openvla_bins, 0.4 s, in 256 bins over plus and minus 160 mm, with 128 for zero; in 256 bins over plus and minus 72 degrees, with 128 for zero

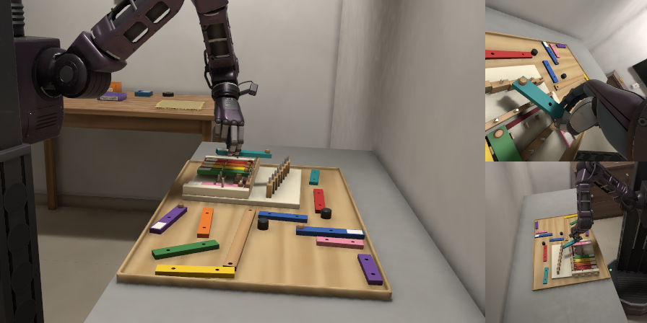R -25 -27 1160, -11 96 24, 26 26 -93, 19, tips 13 22 104, 20 53 105, 5 54 105, -8 35 47, -18 35 43. Base. Camera 401, 4 -96 -27

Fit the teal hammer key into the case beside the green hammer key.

94 124 162 127 157 138 13 128 128 128 128 128 128 128 128 128 128 128 128 128 128 128 128 128 128
